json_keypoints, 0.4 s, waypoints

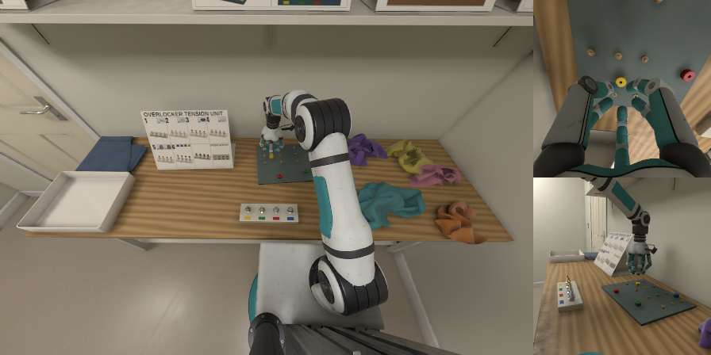R 680 193 90, 0 0 -100, -77 64 0, 32, tips 0 -24 146, 23 -7 147, 14 19 147, -14 20 146, -23 -7 147. Camera 15 191 782, 56 3 -83, 5 -100 0
{"arm": {"points": [680.5, 193.4, 209.7, 700.0, 176.7, 89.7, 660.1, 210.0, 89.8], "thumb": [0.0, -23.8, 146.1], "index": [22.8, -7.1, 146.6], "middle": [14.2, 19.2, 146.6], "ring": [-14.2, 19.6, 146.3], "little": [-22.6, -7.1, 146.7]}}

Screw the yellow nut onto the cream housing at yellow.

{"arm": {"points": [682.6, 194.4, 144.7, 702.4, 177.6, 24.7, 662.1, 211.0, 24.8], "index": [23.0, -7.1, 146.6], "middle": [14.1, 19.9, 145.9], "ring": [-14.2, 19.8, 146.3], "little": [-23.2, -7.1, 145.9]}}
